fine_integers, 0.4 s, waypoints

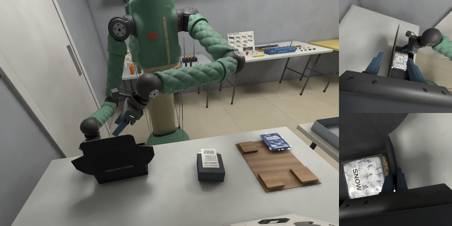R 663 -507 56, 42 -5 -91, -11 -99 0, 9. L 762 -339 341, -8 -70 -71, -99 11 0, 60. Base. Camera 1259 -243 709, -79 19 -58, 28 96 -8
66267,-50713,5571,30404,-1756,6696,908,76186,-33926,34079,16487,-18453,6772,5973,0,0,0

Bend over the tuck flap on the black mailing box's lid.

66258,-50705,5610,30415,-1766,6705,0,76568,-34056,28215,16505,-18341,6556,5973,1,2,3
